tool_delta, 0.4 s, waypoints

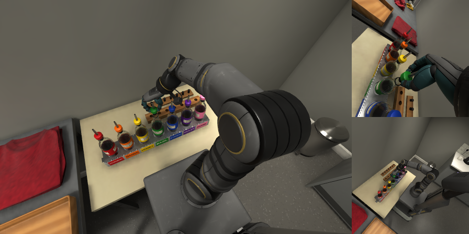R -90 482 366, 0 100 0, -100 0 0, 21, tips 12 21 104, 17 55 106, 4 54 105. Base. Camera 733, 0 83 56, 100 0 0

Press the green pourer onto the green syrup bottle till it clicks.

R498499511500500500485t502525491i499482494m500492497 B500500500
